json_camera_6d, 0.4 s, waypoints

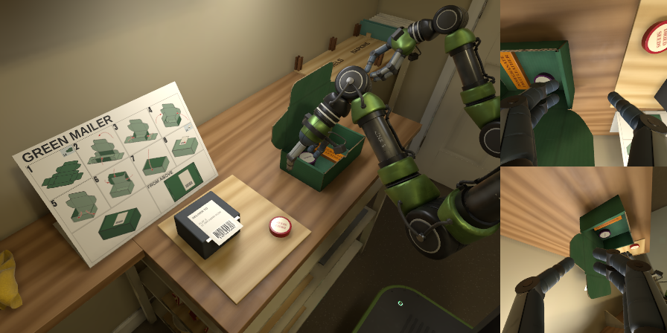R 379 -294 1043, -65 67 36, 29 65 -70, 27, tips 0 -23 145, 12 22 146, -12 21 146. L 140 -22 898, -17 57 80, -77 44 -47, 72, tips 0 45 146, 12 -44 147, -12 -44 147. Base. Camera 720, 1 -73 -68
{"right": {"position": [0.379, -0.294, 1.043], "rotation": [0.707, 0.350, 0.614, 0.285, 0.653, -0.701], "gripper": 0.027, "thumb": [0.000, -0.023, 0.145], "index": [0.012, 0.022, 0.146], "middle": [-0.012, 0.021, 0.146]}, "left": {"position": [0.140, -0.022, 0.898], "rotation": [0.619, 0.694, -0.368, -0.768, 0.435, -0.470], "gripper": 0.072, "thumb": [0.000, 0.045, 0.146], "index": [0.012, -0.044, 0.147], "middle": [-0.012, -0.044, 0.147]}, "base": [0.000, 0.000, 0.000]}

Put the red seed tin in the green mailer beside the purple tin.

{"right": {"position": [0.380, -0.294, 1.043], "rotation": [0.707, 0.350, 0.615, 0.285, 0.655, -0.700], "gripper": 0.027, "thumb": [0.000, -0.023, 0.145], "index": [0.012, 0.022, 0.146], "middle": [-0.012, 0.021, 0.146]}, "left": {"position": [0.089, 0.066, 0.812], "rotation": [0.547, 0.643, -0.536, -0.834, 0.367, -0.411], "gripper": 0.073, "thumb": [0.000, 0.045, 0.146], "index": [0.012, -0.045, 0.147], "middle": [-0.012, -0.045, 0.147]}, "base": [0.000, 0.000, 0.000]}
